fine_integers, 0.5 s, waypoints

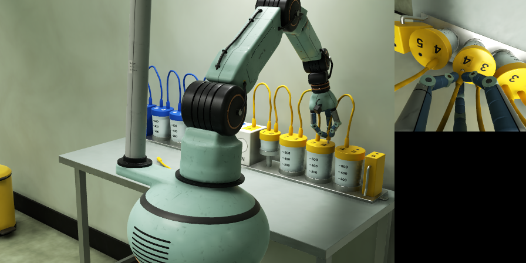R 649 52 175, 18 -15 -97, 21 97 -11, 8, tips 0 -12 144, 9 6 145, -11 6 145. Base. Camera -970 -802 676, 72 64 -27, 67 -75 0
64869,5242,17498,2940,29293,-1980,759,0,-1197,14424,872,613,14465,-1140,573,14503,0,0,0

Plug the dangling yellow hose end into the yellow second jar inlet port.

64719,5155,16915,2939,29296,-1962,4335,-100,2023,11912,-2851,-1680,10456,2946,-1836,10000,-3,12,1
